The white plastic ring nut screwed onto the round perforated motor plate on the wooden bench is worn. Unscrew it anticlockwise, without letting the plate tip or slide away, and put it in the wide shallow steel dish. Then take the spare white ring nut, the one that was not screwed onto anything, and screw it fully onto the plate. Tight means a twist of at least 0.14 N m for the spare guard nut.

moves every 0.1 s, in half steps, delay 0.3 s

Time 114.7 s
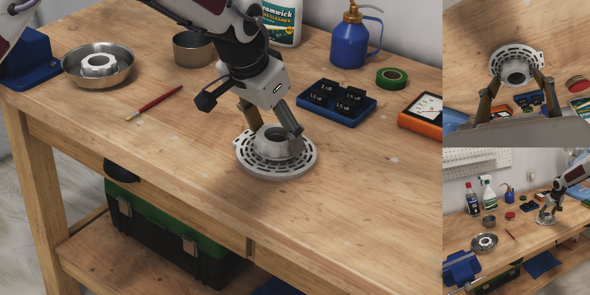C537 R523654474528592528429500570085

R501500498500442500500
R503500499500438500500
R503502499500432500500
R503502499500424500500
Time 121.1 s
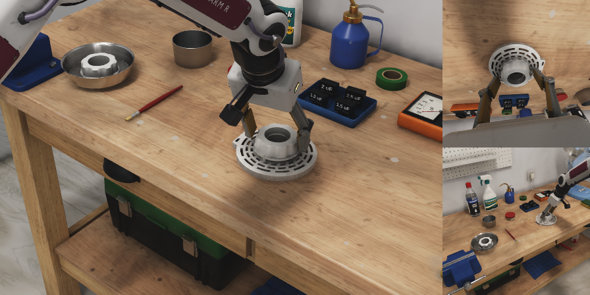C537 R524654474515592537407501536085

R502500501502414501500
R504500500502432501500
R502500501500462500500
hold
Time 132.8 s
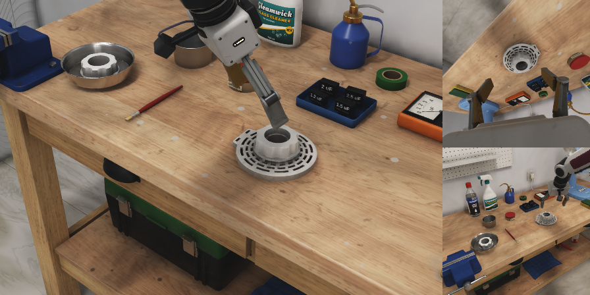C537 R513629463536591519453500589120

hold
hold
hold
hold
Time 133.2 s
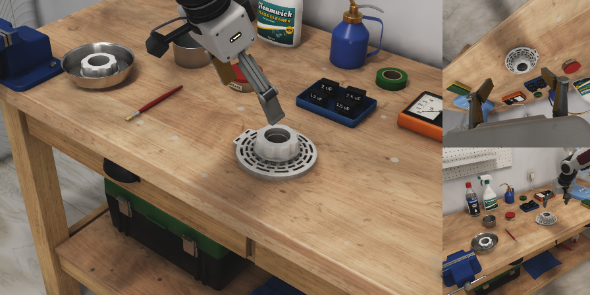C537 R512627461534592520449500586120

hold
hold
hold
hold
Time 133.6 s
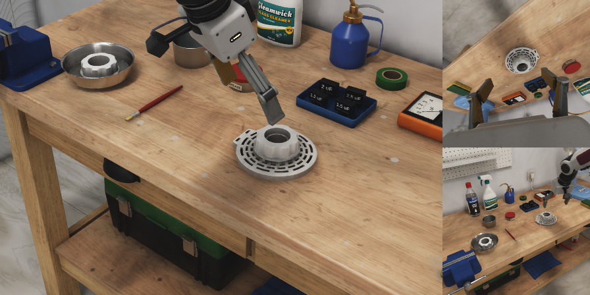C537 R512627461534592520449500586120

hold
hold
hold
hold
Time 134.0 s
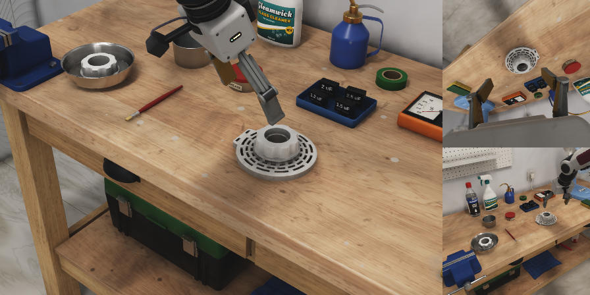C537 R512627461534592520449500586120

done
